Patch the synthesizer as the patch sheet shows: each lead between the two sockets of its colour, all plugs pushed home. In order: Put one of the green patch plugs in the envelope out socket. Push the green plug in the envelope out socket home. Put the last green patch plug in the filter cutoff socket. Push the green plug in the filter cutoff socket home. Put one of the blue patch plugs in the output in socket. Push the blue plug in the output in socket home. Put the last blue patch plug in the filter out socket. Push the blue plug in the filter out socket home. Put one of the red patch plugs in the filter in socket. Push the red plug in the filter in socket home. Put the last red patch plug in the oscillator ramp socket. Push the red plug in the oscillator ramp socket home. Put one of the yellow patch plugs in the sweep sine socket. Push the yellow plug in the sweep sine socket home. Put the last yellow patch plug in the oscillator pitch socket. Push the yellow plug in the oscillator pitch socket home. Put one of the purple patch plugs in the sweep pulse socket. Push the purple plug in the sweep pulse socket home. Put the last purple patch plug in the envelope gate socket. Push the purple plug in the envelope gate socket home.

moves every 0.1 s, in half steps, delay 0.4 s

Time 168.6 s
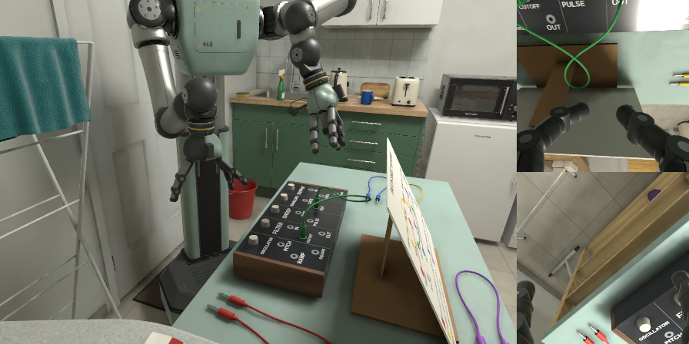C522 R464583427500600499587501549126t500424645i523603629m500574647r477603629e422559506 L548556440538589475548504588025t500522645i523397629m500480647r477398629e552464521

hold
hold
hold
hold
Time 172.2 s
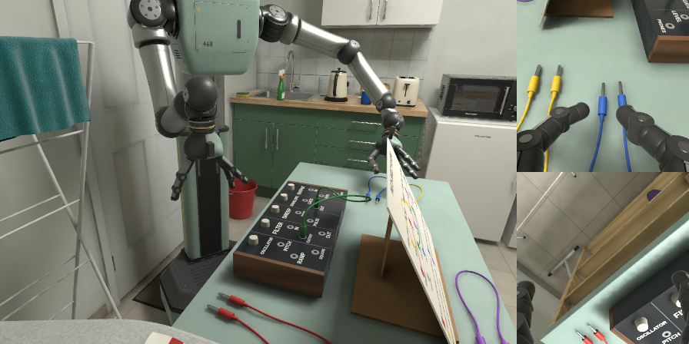C522 R464583427500600499587501549126t500424645i523603629m500574647r477603629e423559506 L606601501466557425409501542025t500522645i523397629m500480647r477398629e587504608

L494534504500500500500
L494526504
L494522504
L492520504
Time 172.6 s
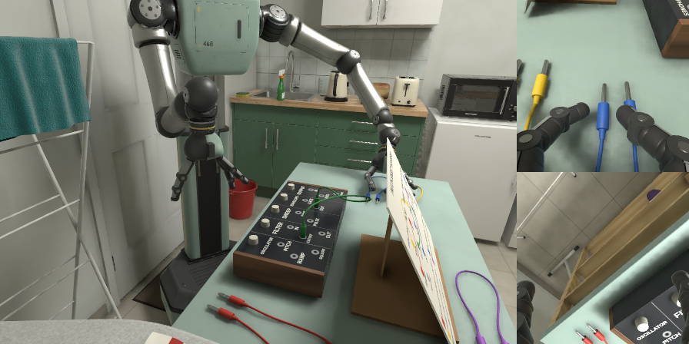C522 R464583426500600499587501549126t500424645i523603629m500574647r477603629e423559506 L602613494467557425409502542025t500522645i523397629m500480647r477398629e585513597

L494516506
Lr500502502
Lt500501500
hold
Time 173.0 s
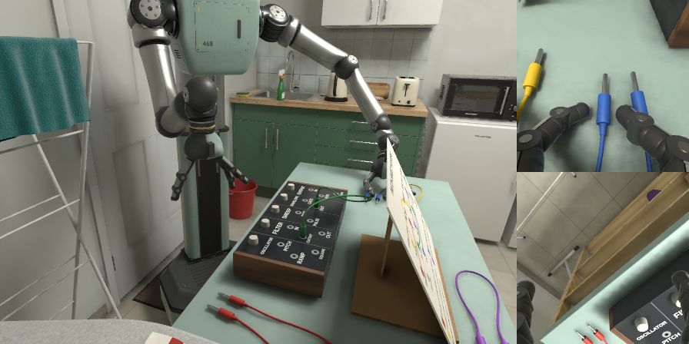C522 R464583427500600499587501549126t500424645i523603629m500574647r477603629e423559506 L602618494467557424409503542024t500522645i523397629m500480647r477396628e583518594

Lt500499500m500502500
L495516507t500496500m500505500
Lm500505500r500501501
Lm500505500
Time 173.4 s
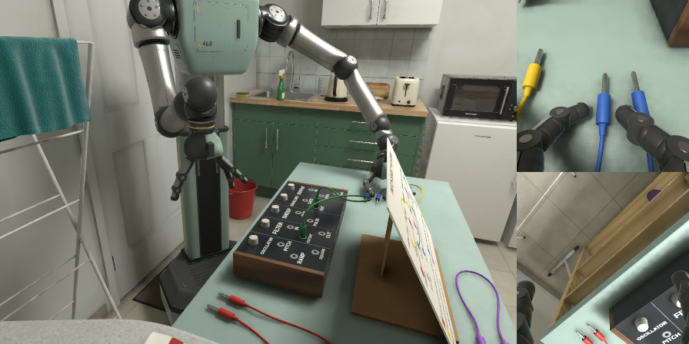C522 R464583427500600499587501549126t500424645i523603629m500574647r477603629e423559506 L602618494467557424409503542024t500522645i523397629m500480647r477396628e583519594

Lt500495500m500505500r500501501
Lt500495500m500505500
Lt500495500m500505500
Lt500494500m500505500
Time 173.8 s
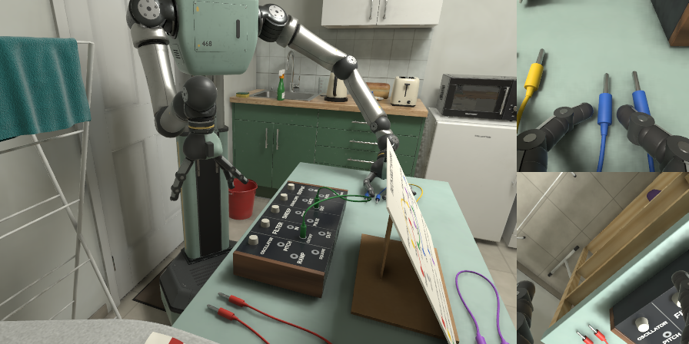C522 R464583427500600499587500549126t500424645i523603629m500574647r477603629e423559506 L603618494467557424409503541021t500522645i523397629m500484647r477396628e583519593

Lt500494500m500505500
Lt500493499m500506500
Lt500493499
Lt500496499m500503499
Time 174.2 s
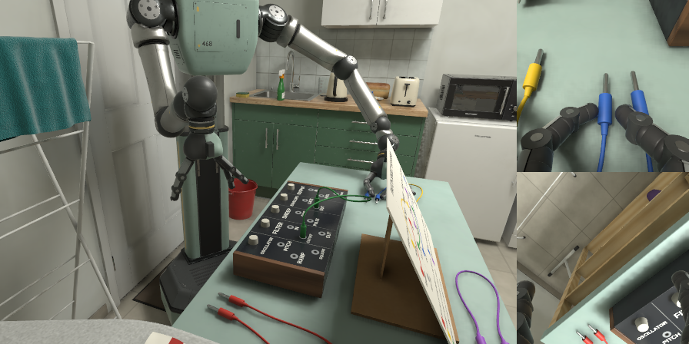C522 R464583427500600499587501549126t500424645i523603629m500574647r477603629e423559506 L602618494467556424409503542014t500521646i523397629m500489647r477396627e583519593

Lt500492497i500502502m500508496r500503503
Lt500489496i500506505m500513493r500507506
Lt500488496m500514493r500508507
Lt500488496i500506505
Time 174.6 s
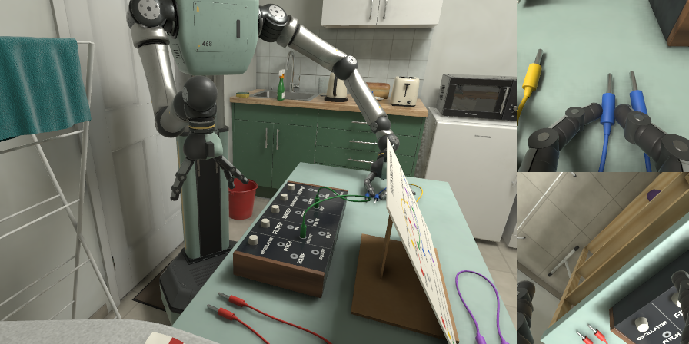C522 R464583427500600499587501549126t500424645i523603629m500574647r477603629e423559506 L602618494467556424409503542010t500520646i523397629m500492648r477395627e583519593

Li500506505r500506505
Li500506505r500506505
Li500507505r500506505
L489510507t500486495m500516492r500506505
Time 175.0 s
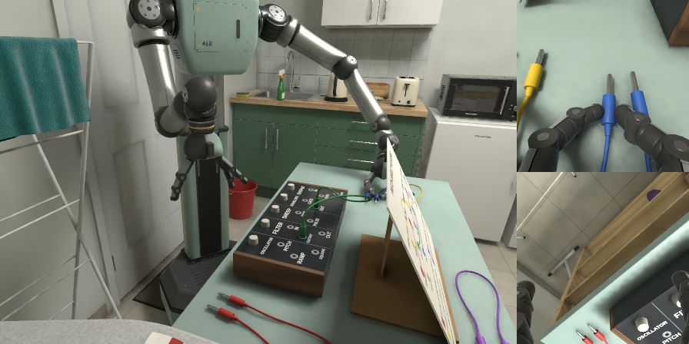C522 R464583427500600499587501549126t500424645i523603629m500574647r477603629e423559506 L603618494467556424409503542008t500519646i523402633m500494646r477397629e583519593

L489496507
L490470505t500486495i500503502m500517491
L492434504i500504502
L485414501507506498500t500489496m500515493r500506505
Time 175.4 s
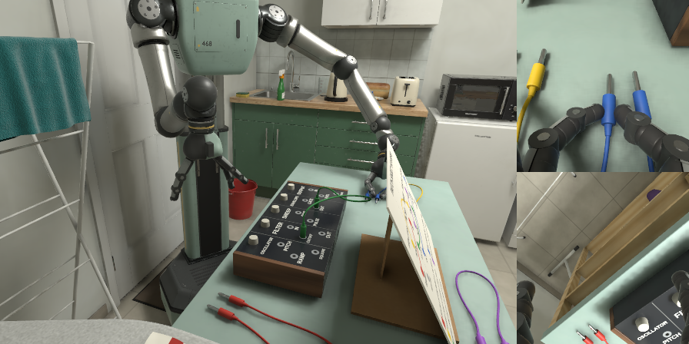C522 R464583427500600499587500549126t500424645i523603629m500574647r477603629e423559506 L603618494468557424409504541008t500519646i523409639m500494646r477398630e583519593

L470412496515516493500t500492497m500510495r500506505
L453424488521524488500t500491497i500503502m500511495r500507505e522444438
L441438482527532482500t500490496i500504502m500514493r500506504e518448411
L436444478534538476500t500489496m500516492e507454394
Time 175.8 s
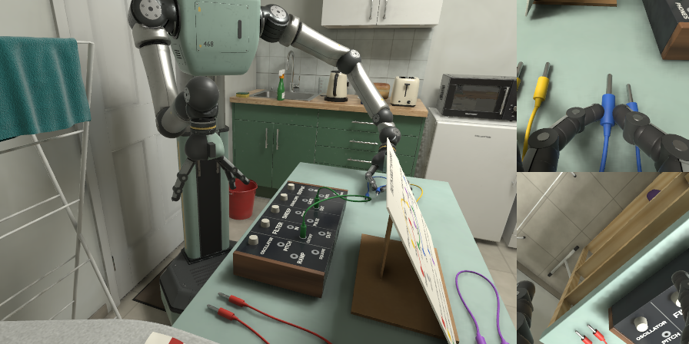C522 R464583426500600499587501549126t500424645i523603629m500574647r477603629e423559506 L602609494467558425409502542007t500518645i523414641m500494646r477403634e585513598

L431446478533540471500t500488495i500501500m500517491r500504502e501458382
L429446480531540471500t500487495i500502500m500518490r500504502
L428448481528540467500i500502501r500504502
L426448481527540465500i500504501r500505502
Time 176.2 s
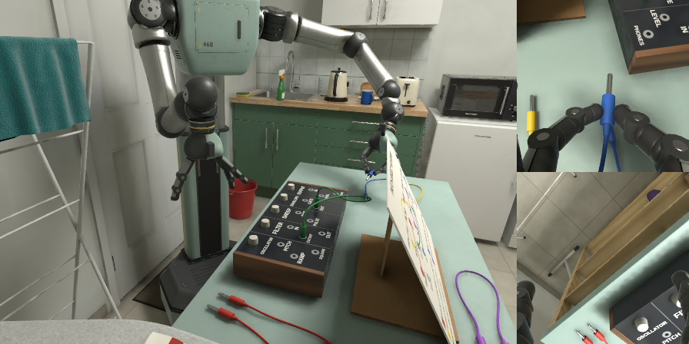C522 R464583427500600499587501549126t500424645i523603629m500574647r477603629e423559506 L592593491462573444419503559007t500518645i523418644m500493647r477411640e590497598

L426454481526538462500
L426462481525536460500m500518491r500505502e456454345
L427470483523532457500r500504502
L429476486523528453500
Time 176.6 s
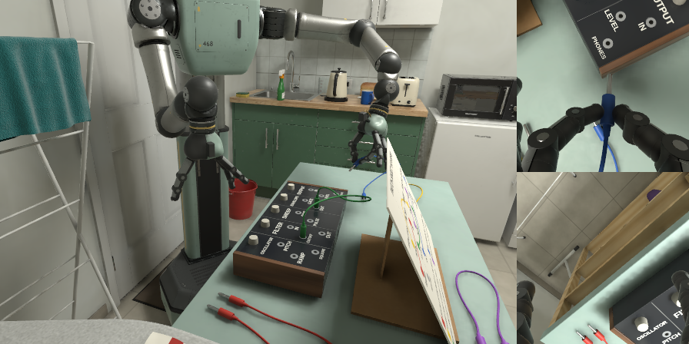C522 R464583427500600499587501549126t500424645i523603629m500574647r477603629e423559506 L578582486469591471440505580007t500518645i523420644m500494646r477415642e591486584

L426482487521526452500e408468339
L426484489519526452500e386458340
L427484490515526450500e368456350
L427486490511528449500e351464363
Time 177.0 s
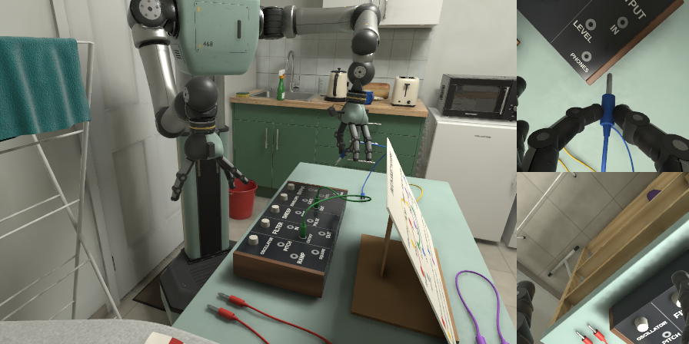C522 R464583427500600499587501549126t500424645i523603629m500574647r477603629e423559506 L564574482494600493463504593007t500518645i523423645m500494646r477421644e586475562

L429486490509528450500e338476380
L434502494508524454500e334500398
L446530496504518465500e362536422
L464558500502512477500t500489496m500516492e408566449
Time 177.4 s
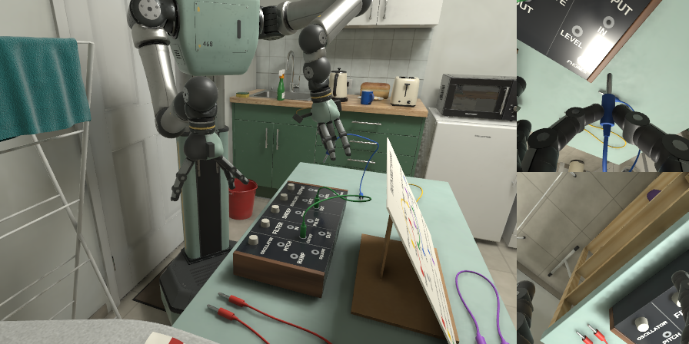C522 R464583426500600499587501549126t500424645i523603629m500574647r477603629e423559506 L549571479529596503483502599007t500518645i523423645m500494646r477422645e567463535

L480584504501506490500t500493498i500500501m500510495r500501500e452594467
L492588506t500494498i500498500m500509496r500499500e481596481
L497572509i500497499m500510496r500498499
L495544509t500492497i500499499m500512494
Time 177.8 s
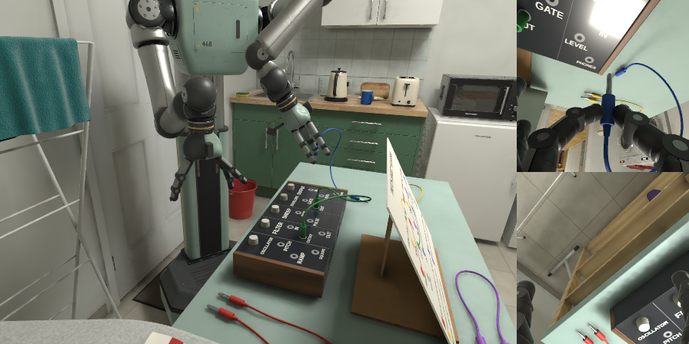C522 R463583426500600499587500549126t500424645i523603629m500574647r477603629e423559506 L538574477557582500500501600007t500518645i523423645m500494646r477422645e537459515

L495520509t500493498m500510495r500501500
L497504508t500494498i500499500m500509496r500499500
Li500498499r500498499
Li500498499
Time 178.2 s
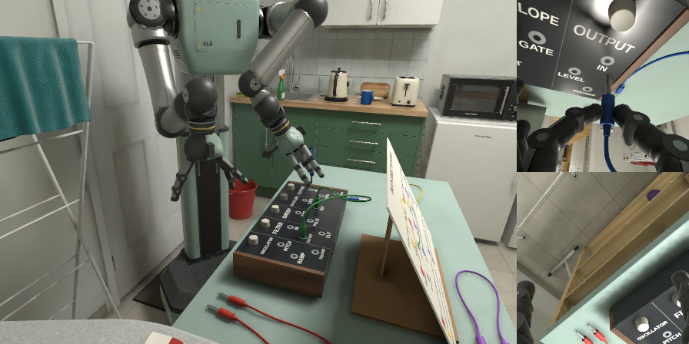C522 R464584426500600499587501549126t500424645i523603629m500574647r477603629e423559506 L536590477559581499501500600008t500518645i523421645m500493647r477421645e530474510

Lr500498499
hold
hold
L502506505499500502500
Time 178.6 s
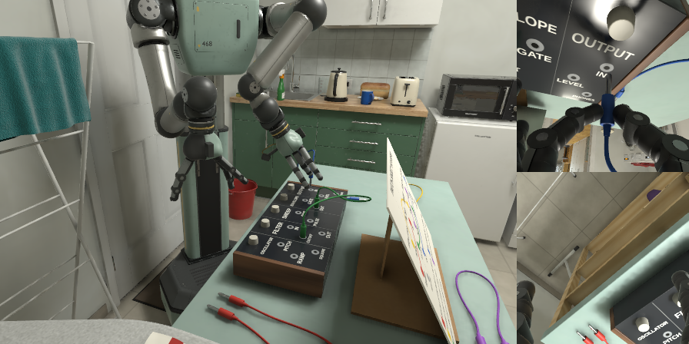C522 R464583426500600499587500549126t500424645i523603629m500574647r477603629e423559506 L536591477559581499501500600008t500518645i523420644m500493646r477420644e529476510

L508514503499500504500
L508514503499500504500
L502512505
L500512506
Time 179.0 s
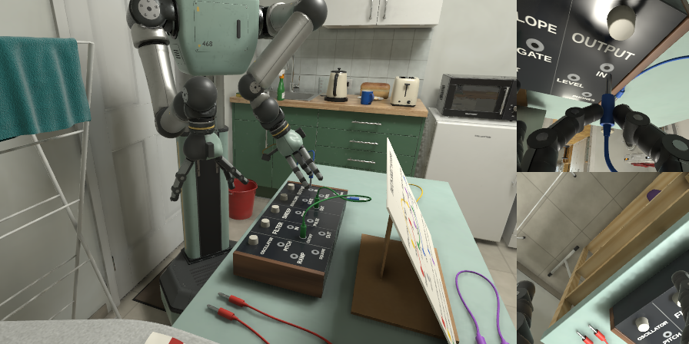C522 R464583426500600499587500549126t500424645i523603629m500574647r477603629e423559506 L536591477558581499501500600008t500518645i523419643m500493646r477418643e529476510

L498512506e502536501
L498514506e504540501
L499514508e502540501
L497510508
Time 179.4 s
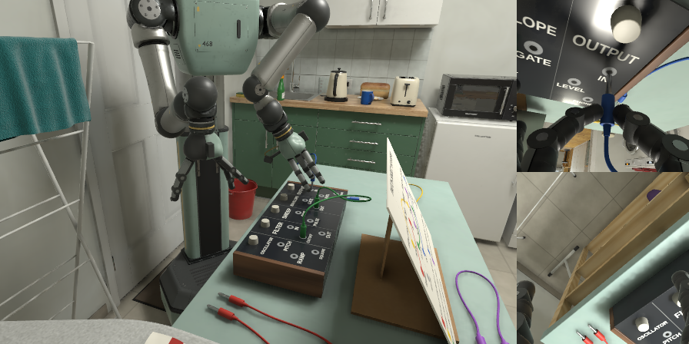C522 R464583426500600499587500549126t500424645i523603629m500574647r477603629e423559506 L537594477557582498502501600008t500518645i523419643m500493646r477418643e532477511

L498504506t500493498i500499500m500511495
Lt500492497i500500501m500512494r500501500
Lt500491497i500502501m500514493r500502501
Lt500490496i500503501m500515492r500503501
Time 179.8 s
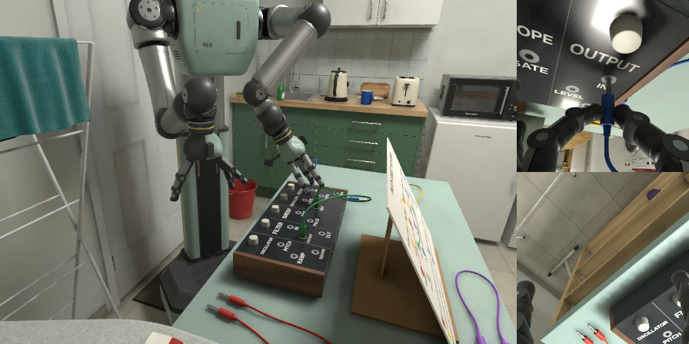C522 R464583426500600499587500549126t500424645i523603629m500574647r477603629e423560506 L537596477557582498502501600008t500518645i523419643m500493646r477418643e533481511

L500504506t500492497i500501500m500512494r500502501
Lt500497499i500498499m500504498r500499500
L500506506t500501500m500499500
hold
L498504506499500502500t500501500m500499500
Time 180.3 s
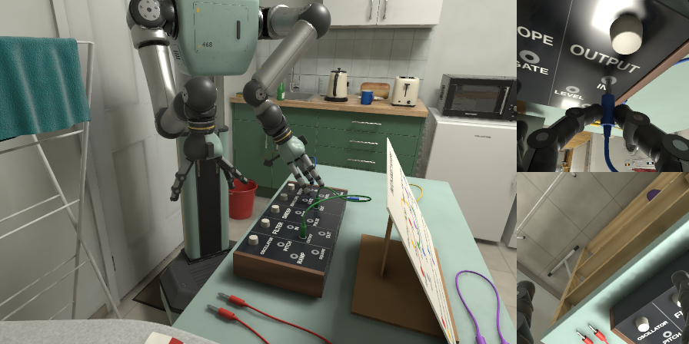C522 R464583426500600499587500549126t500424645i523603629m500574647r477603629e423559506 L537596477557582498502501600007t500518645i523420644m500494646r477420644e533481511

L502496507499500508500t500501500m500499500
L504490508499500515500t500504500m500497500
L505488510499500516500t500506500i500493496m500492500r500493496
L505488510497498516500i500488493m500490500r500488493
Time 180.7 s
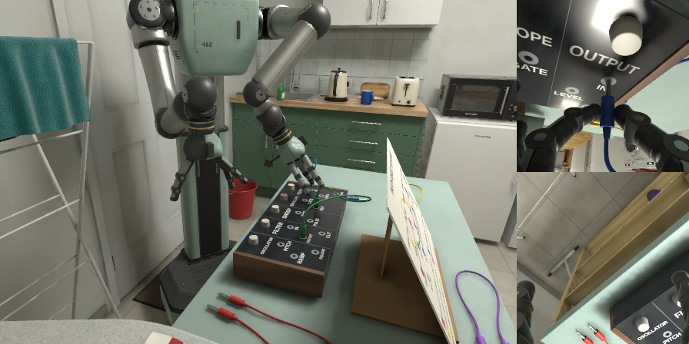C522 R464583426500600499587500549126t500424645i523603629m500574647r477603629e423559506 L537597477557582498502501600010t500519645i523419643m500492646r477419644e533482511

L502492507499498510500t500502499i500487492m500493500r500487492
Lt500499499i500488492r500488492
L495502507500500500500t500497500i500490492r500492493
Lt500497500i500492494r500493494
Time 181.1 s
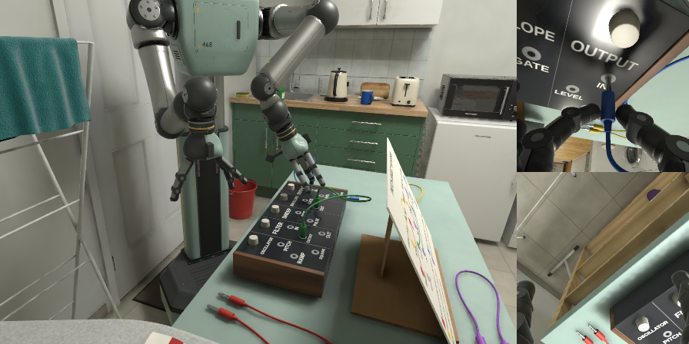C522 R464583426500600499587500549126t500424645i523603629m500574647r477603629e423559506 L538595477549587497502502600016t500522645i523418643m500489646r477418643e540478514

L498502506t500496500
Lr500497498
Lt500498500r500497498
L500502506r500496496
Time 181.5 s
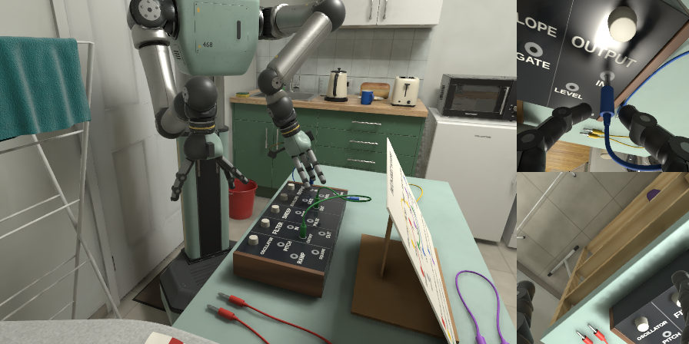C522 R464583426500600499587500549126t500424645i523603629m500574647r477603629e423559506 L538594477545589496501503600024t500524645i523403634m500482646r477403634e544476516

L502502507
Lr500496496
Lr500498498
hold
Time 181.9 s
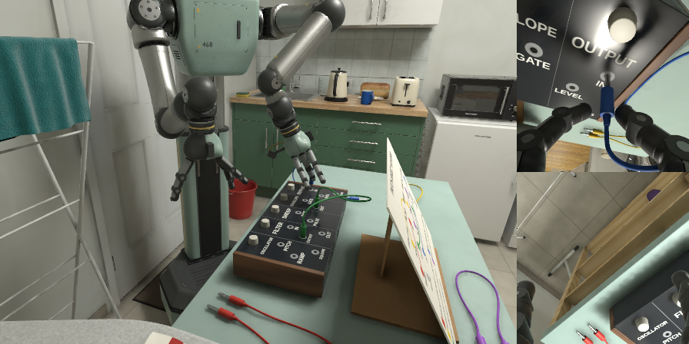C522 R464583426500600499587500549126t500424645i523603629m500574647r477603629e423559506 L538594477545589496501504600021t500520645i523398629m500482646r477401632e544476516

hold
L495500507t500497500m500502500r500496496
L493498508t500495500m500504500
hold
Lt500495500m500504500
Lt500495500m500504500
